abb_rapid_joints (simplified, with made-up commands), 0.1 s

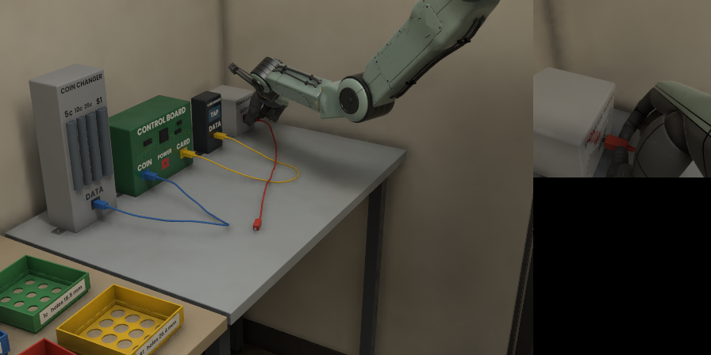R joints 35 35 55 -33 -56 90, 665 -503 36, 45 -14 -88, -26 -96 2, 2, tips 23 39 129, 25 67 131, 8 55 76, -14 52 67. Torso joints 706. Camera 46 1352 782, 27 -86 -42, -95 -30 0
MoveAbsJ [35.0,35.5,54.9,-32.8,-56.2,89.8], v10, fine, tool0;
g_MoveTo 2.4;
Set_thumb [23.4,39.2,128.7];
Set_index [24.5,66.8,131.0];
Set_middle [8.2,54.5,75.8];
Set_ring [-13.7,51.6,67.0];
Set_torso [705.9];

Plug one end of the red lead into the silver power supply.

MoveAbsJ [34.5,37.2,51.7,-33.9,-54.9,91.6], v150, fine, tool0;
g_MoveTo 0.0;
Set_thumb [26.6,59.3,118.5];
Set_index [29.6,46.6,116.9];
Set_middle [8.2,54.5,75.9];
Set_ring [-13.7,51.5,66.9];
